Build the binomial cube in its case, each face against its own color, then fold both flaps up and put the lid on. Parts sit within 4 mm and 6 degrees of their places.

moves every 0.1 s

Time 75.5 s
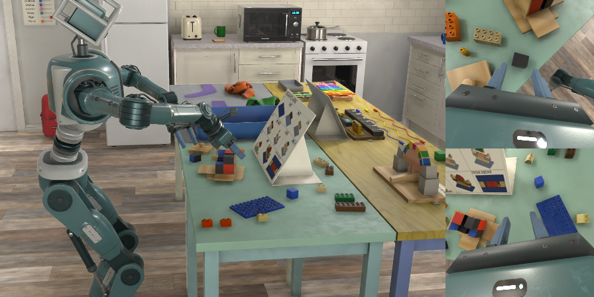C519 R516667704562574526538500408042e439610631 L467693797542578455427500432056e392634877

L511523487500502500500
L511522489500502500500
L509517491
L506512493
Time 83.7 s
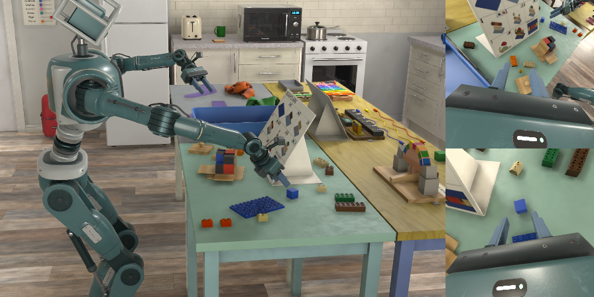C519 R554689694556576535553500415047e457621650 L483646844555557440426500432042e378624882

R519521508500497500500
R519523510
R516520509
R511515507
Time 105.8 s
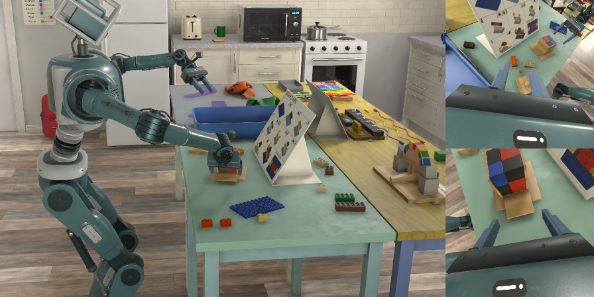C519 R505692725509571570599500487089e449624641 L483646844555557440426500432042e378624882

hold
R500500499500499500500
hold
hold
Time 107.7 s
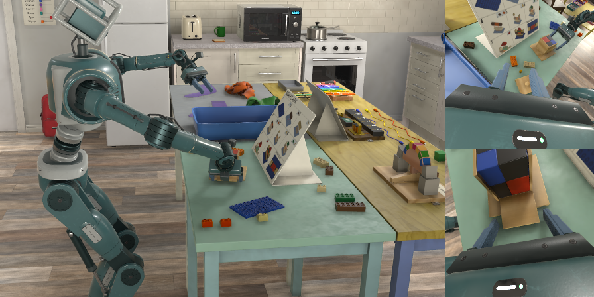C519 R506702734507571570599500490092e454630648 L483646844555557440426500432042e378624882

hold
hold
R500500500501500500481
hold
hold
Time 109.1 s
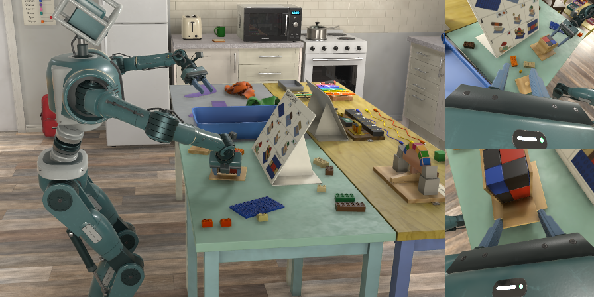C519 R506695734508575566599500489074e455624648 L483646844555557440426500432042e378624882

R500490506493500501500
R500492506493499501500e508483510
R500493505493499501500
R500494505493500501500
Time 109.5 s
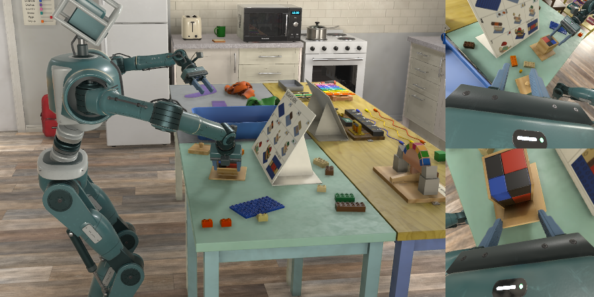C519 R506692737506581558599500489074e459617652 L483646844555557440426500432042e378624882

R500495505494500501500
R500496505494500501500
R500496504494499501500
R500497504494500500500
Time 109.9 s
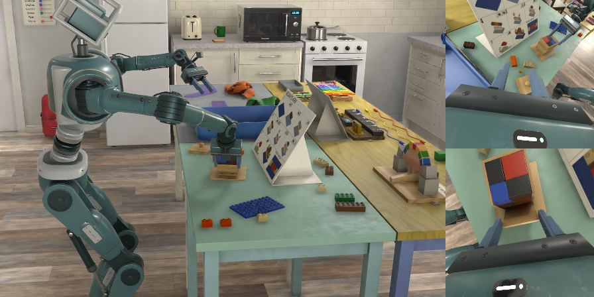C519 R507690739505586550599500489074e461613657 L483646844555557440426500432042e378624882

R500498502496500500500
R500499501498500500500
hold
hold
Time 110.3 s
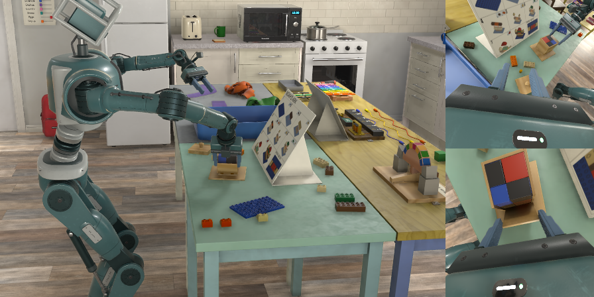C519 R507689739505588547599500489074e462611659 L483646844555557440426500432042e378624882

R501500500500500500511
hold
hold
hold
R499501499
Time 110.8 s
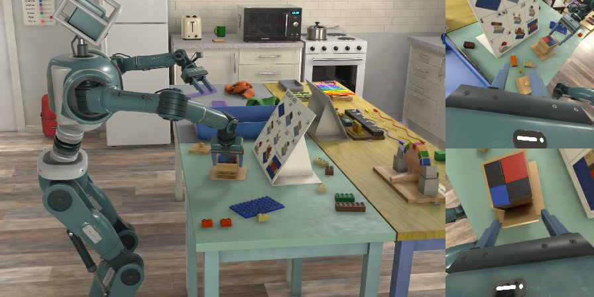C519 R507689739505588547599500489085e462612659 L483646844555557440426500432042e378624882

R499501496
R499502492
R499503490500499500500
R499504488
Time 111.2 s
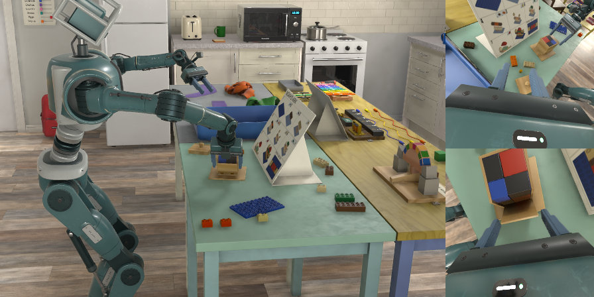C519 R506690737505588547599500489085e461612657 L483646844555557440426500432042e378624882

R499504488500499500500
R497503489
R494501493
R490500497
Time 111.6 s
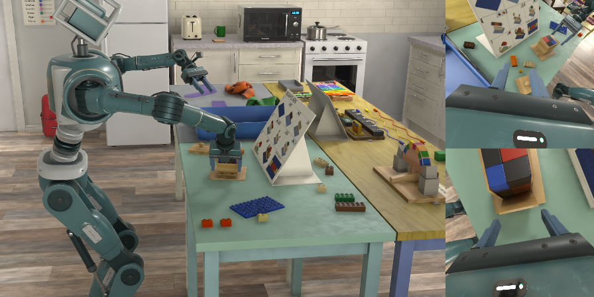C519 R505691732505588547600500490085e459613654 L483646844555557440426500432042e378624882

R488499502
R490497508
R495495515
R499494520
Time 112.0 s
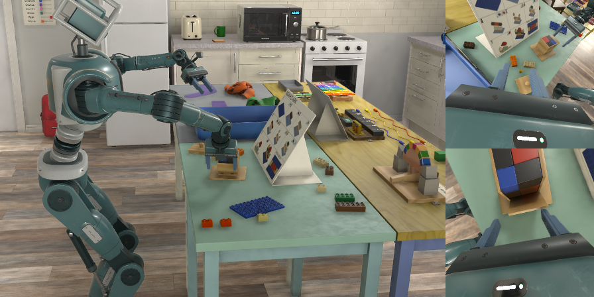C519 R501690735505588547600500490085e460611654 L483646844555557440426500432042e378624882

R502494521
R502495518
R501496514e506496512
R501498511e505495511
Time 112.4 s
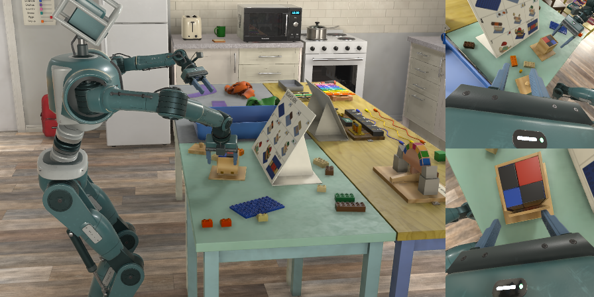C519 R502688742504588547600500490085e463610659 L483646844555557440426500432042e378624882

R501499509e504497509
R500501506
R500500503
hold
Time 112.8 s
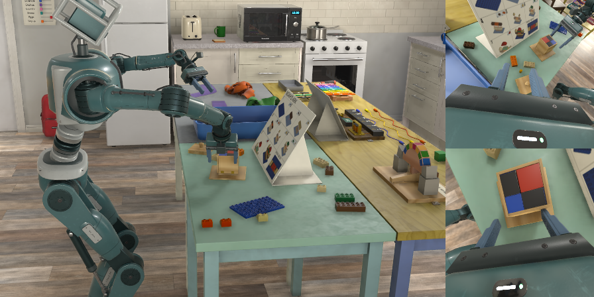C519 R502688745505588547600500490085e464609662 L483646844555557440426500432042e378624882

hold
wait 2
R500495495
R498490491
R493485498501502500500
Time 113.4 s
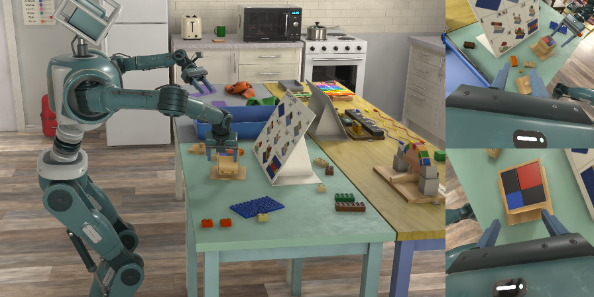C519 R501685743505588547599500490085e463609660 L483646844555557440426500432042e378624882

R487483512502504499500
R482485530503506499500
R480489542504508499500
R478492548504508499500
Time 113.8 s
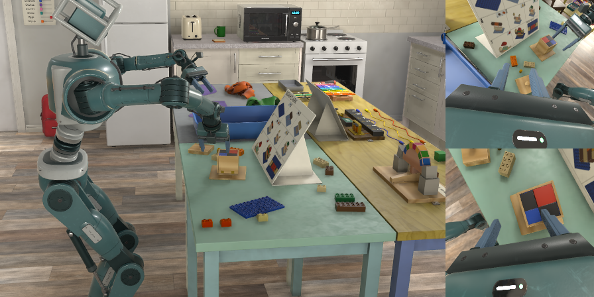C519 R495680757511586550598499480085e464603664 L483646844555557440426500432042e378624882

R478494550504508499500e510481540
R478497549504508499500e509484545
R478500549504509499500e507489545
R479503549505509500500e507502543
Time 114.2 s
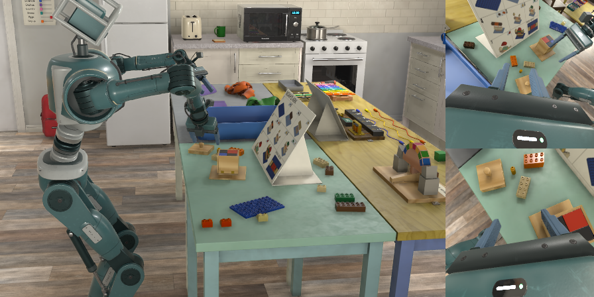C519 R486679778519583553595498470085e468597682 L483646844555557440426500432042e378624882

R479505549505508500500e506511542
R479506549505508499500
R480507547504508499500
R481507544504508499500
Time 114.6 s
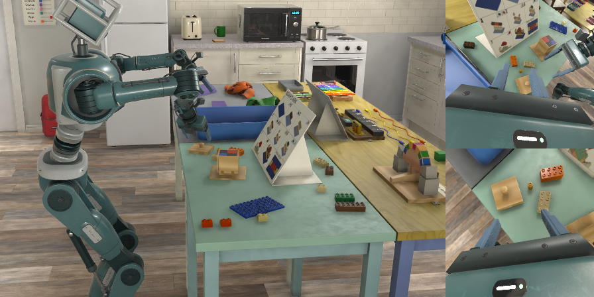C519 R477682798525579556591499459085e470604699 L483646844555557440426500432042e378624882

R483508539504507499500e498523535
R488506529503505499500e497516526
R493504519502504499500e497508517
R496502509
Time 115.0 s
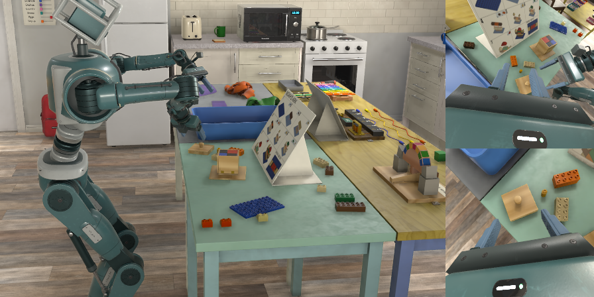C519 R473684809531577557588500453085e469611711 L483646844555557440426500432042e378624882

hold
R500499500
hold
hold
R503503505500500500460
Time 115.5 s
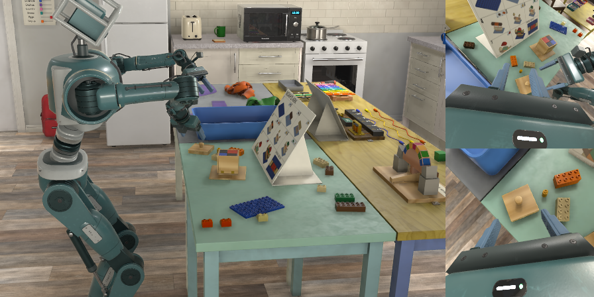C519 R473684809531577557588500453085e468611712 L483646844555557440426500432042e378624882

R507508512500500500460
R511515520500500500463
R513519525
R512521524
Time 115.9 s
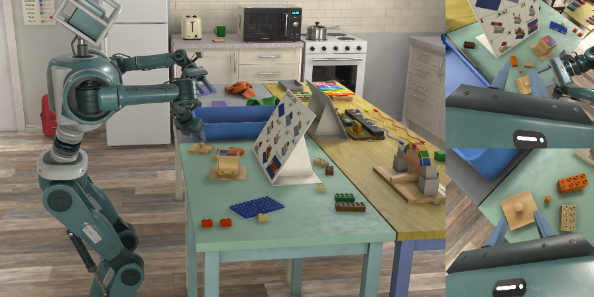C519 R477689817531577556588500453052e467616718 L483646844555557440426500432042e378624882

R510521520
R507519514
R505513510
R503506505
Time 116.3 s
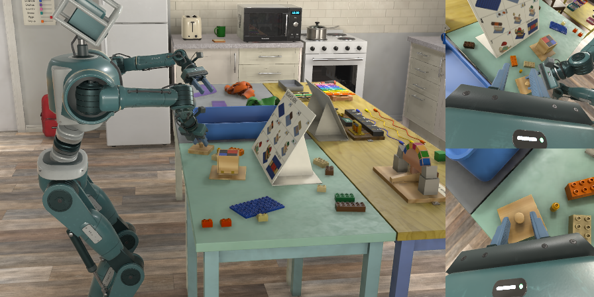C519 R480697823531577556588499453042e464622725 L483646844555557440426500432042e378624882

hold
hold
hold
R500500500500500500472
hold
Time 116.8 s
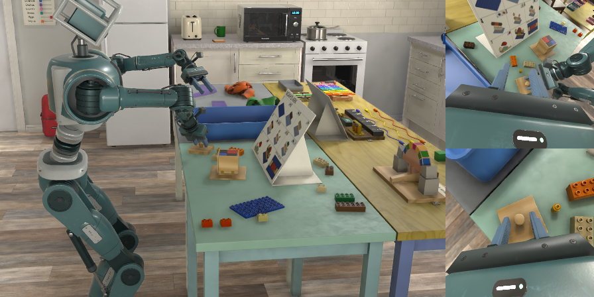C519 R480697823531577557588499453036e463623725 L483646844555557440426500432042e378624882

hold
hold
hold
hold
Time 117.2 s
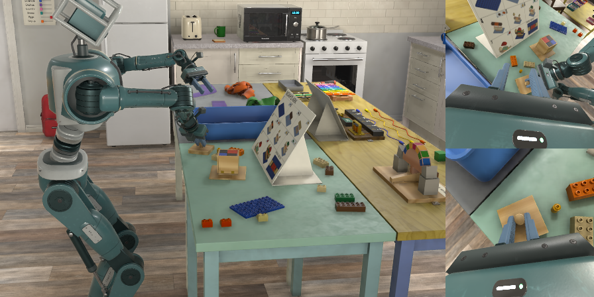C519 R480697823531577556588499453020e463623725 L483646844555557440426500432042e378624882

R500496500500500501492e500493501
R500489500
R500479500
R500469499
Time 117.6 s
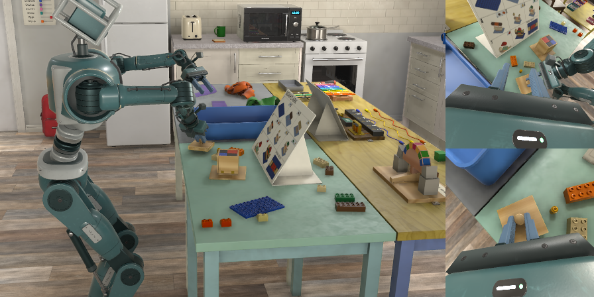C519 R480691823530577557588500453020e464619725 L483646844555557439426500432042e378624882

R501459499
R501455499
R501454500e500468495
R501455500
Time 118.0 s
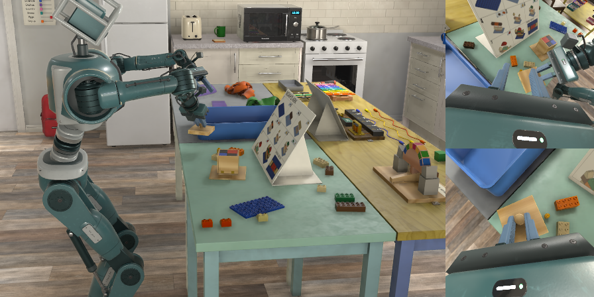C519 R481673823530577557588500453020e465608722 L483646844555557439426500432042e378624882

R502458492500499499500
R506464479500498499500
R511475464500497500500
R514487454500497500500
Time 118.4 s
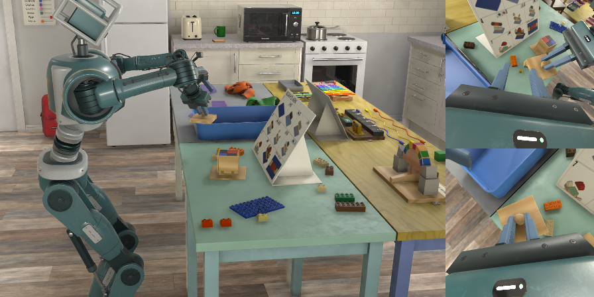C519 R483660813529576558589500455020e467598712 L483646844555557439426500432042e378624882

R515496449500496500500
R516500448500496500500e504496447
R516502447500496500500e500497448
R515504448500496500500
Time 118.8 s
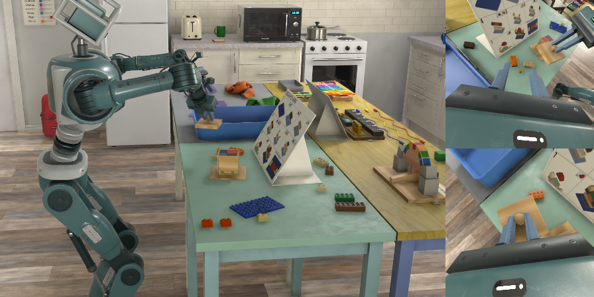C519 R489660791526576559592500460020e468596690 L483646844555557439426500432042e378624882

R515506448499496500500
R515508449500497500500
R515510449500497500500
R515511449500496500500e487510456
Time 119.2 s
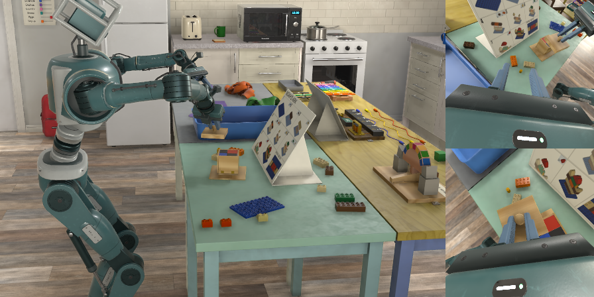C519 R495663769523576561594500465020e465600669 L483646844555557439426500432042e378624882

R515512450500496500500
R516514450500496500500
R515514453499497500500
R513513456499497500500
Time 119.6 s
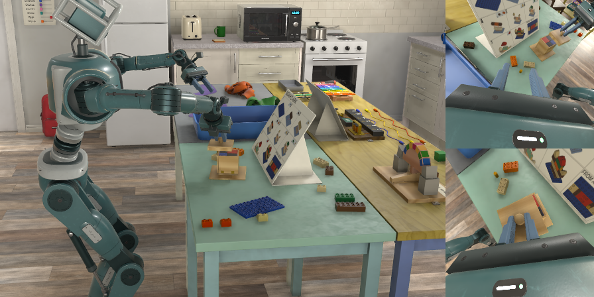C519 R501669749520577561595500470020e458606653 L483646844555557439426500432042e378624882

R510511464500497500500
R508508474
R505504486500499499500
R502502495
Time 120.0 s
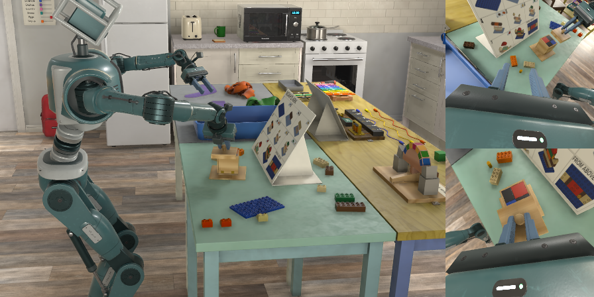C519 R504672739518576562596500472020e454611645 L483646844555557440426500432042e378624882

hold
hold
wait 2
R502499507499500501500
R504499515498500503500
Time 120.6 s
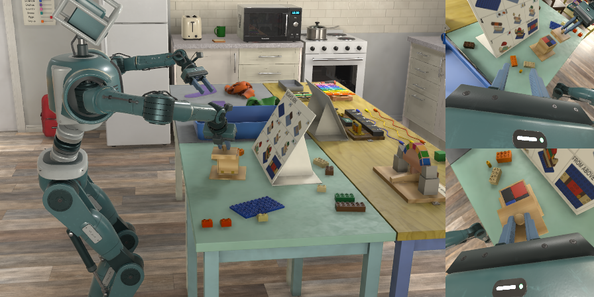C519 R504672740518577561596500472020e454611646 L483646844555557440426500432042e378624882

R507498526496499505500
R509498534495499506500e522492537
R510499537495500506500e522492542
R510501533496501505500
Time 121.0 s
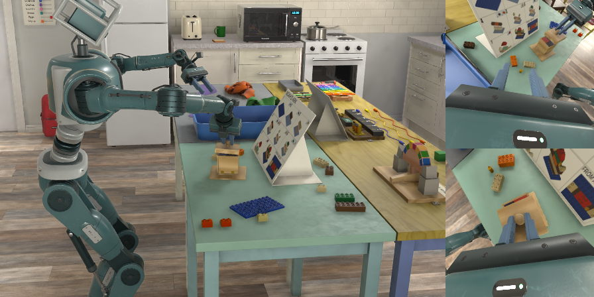C519 R508671753511582557596506473020e463608660 L483646844555557440426500432042e378624882

R507507521497500503500
R503512510499500502500
R499510501
R497504497
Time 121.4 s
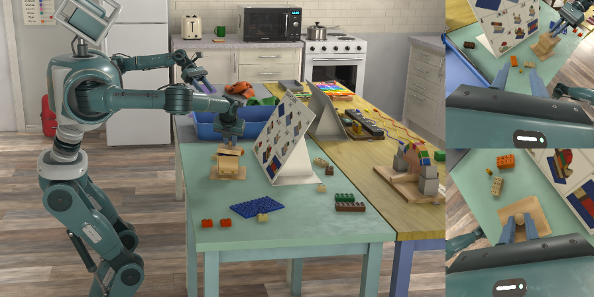C519 R510675758508583555596509472020e466610668 L483646844555557440426500432042e378624882

R496501496501500499500
R497501497501500498500
R498502498502500497500
R499501499502500497500
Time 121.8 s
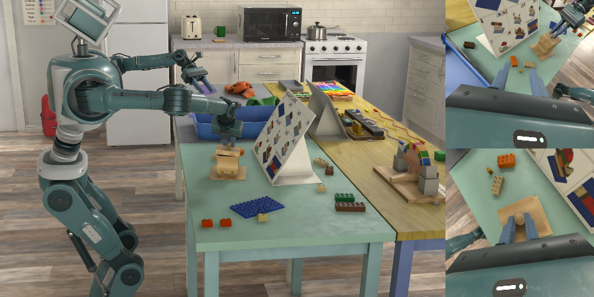C519 R508675757511582556596506472020e465610665 L483646844555557440426500432042e378624882

R498502499502500497500
R499501499503500497500
R499501499503500497500
R499501499503500497500
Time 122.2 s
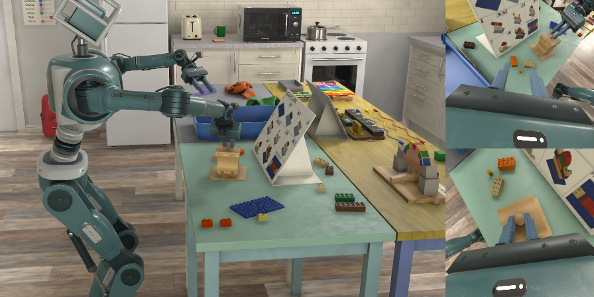C519 R508676757514579559596503473020e464611663 L483646844555557440426500432042e378624882

R499501500503500497500
R499502500503500498500
R500504500
R500506500
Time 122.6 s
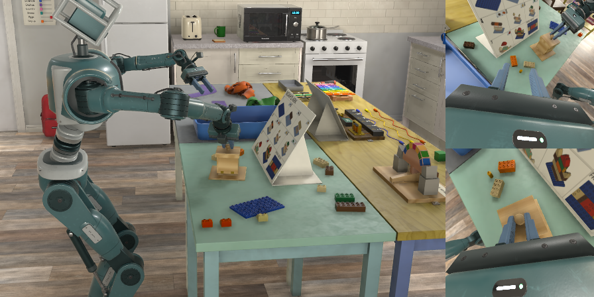C519 R508677757517577562596501473020e463612661 L483646844555557440426500432042e378624882

R500505500
R500502500500500499500
hold
hold
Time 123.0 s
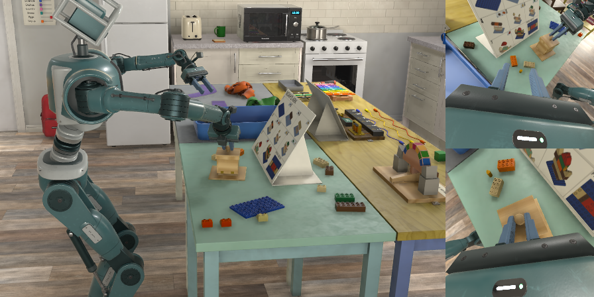C519 R508679757517576562596500473020e464612661 L483646844555557440426500432042e378624882

R500500500500500500540
R500500500500500500540
R500500500500500500540
R500500500500500500533
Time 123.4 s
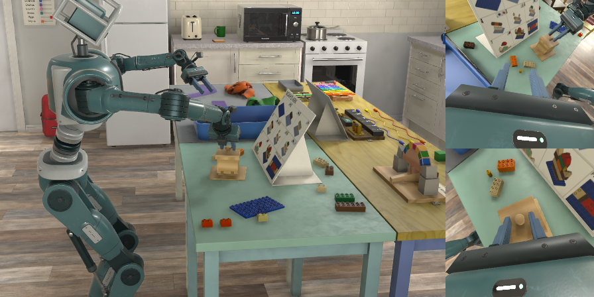C519 R508679757517576562596500473041e464612661 L483646844555557440426500432042e378624882

hold
hold
hold
hold
R500500499
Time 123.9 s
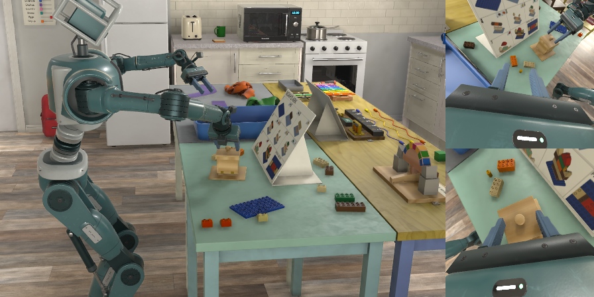C519 R508679757517576562596500473065e464612661 L483646844555557440426500432042e378624882

R499495495
R498489490
R495480482
R493475475
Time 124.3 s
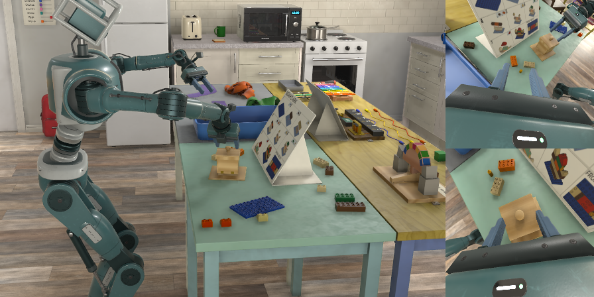C519 R507674753517576562596500472065e461611657 L483646844555557439426500432042e378624882

R491471467
R490470462
R490471462e474489468
R491474466e475492472
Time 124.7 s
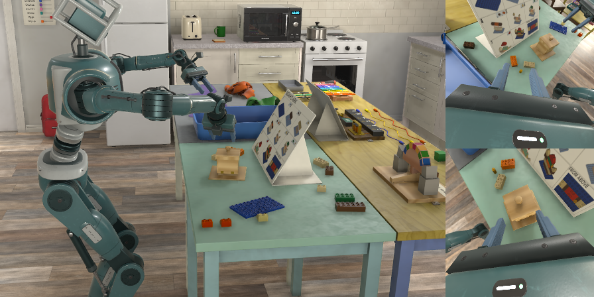C519 R502662738518576562596500472065e452607643 L483646844555557439426500432042e378624882

R493481475
R495488483499500500500
R498494492
hold
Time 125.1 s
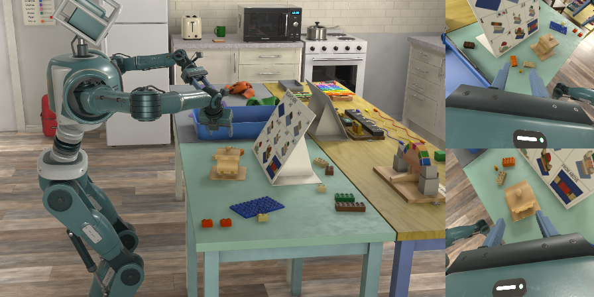C519 R500656730518577562596500472065e446606637 L483646844555557439426500432042e378624882

hold
hold
R500500500
hold
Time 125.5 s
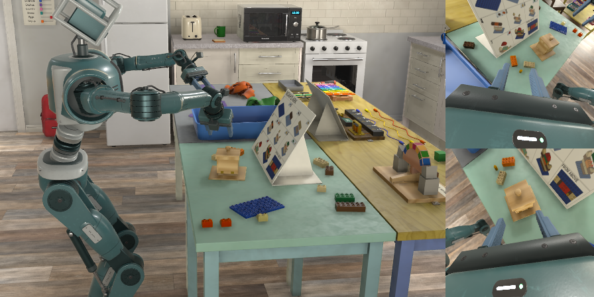C519 R500656730518577562596500472065e446606637 L483646844555557440426500432042e378624882

hold
hold
hold
hold
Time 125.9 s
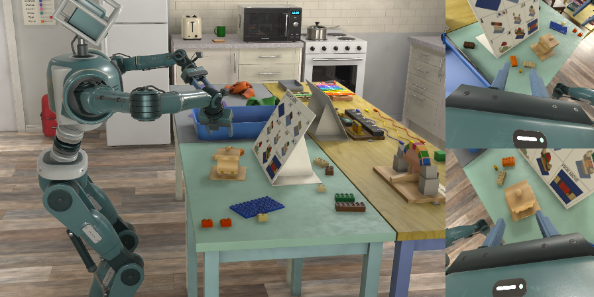C519 R500656730518577562596500472065e446606637 L483646844555557440426500432042e378624882

done
